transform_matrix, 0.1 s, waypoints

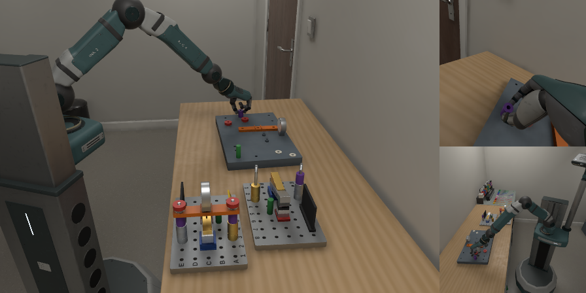R 548 -470 59, 33 9 -94, 34 -94 3, 8, tips 15 29 124, 15 61 125, 7 43 72. Base. Camera -759 -789 596, 84 27 -46, 29 -96 -2
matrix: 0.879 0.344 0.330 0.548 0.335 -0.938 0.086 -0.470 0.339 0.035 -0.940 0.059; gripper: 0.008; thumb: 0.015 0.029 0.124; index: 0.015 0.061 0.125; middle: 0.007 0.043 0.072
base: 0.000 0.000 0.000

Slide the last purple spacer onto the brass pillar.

matrix: 0.878 0.347 0.330 0.548 0.334 -0.937 0.096 -0.470 0.343 0.026 -0.939 0.064; gripper: 0.000; thumb: 0.016 0.038 0.122; index: 0.016 0.053 0.123; middle: 0.007 0.043 0.069
base: 0.000 0.000 -0.001
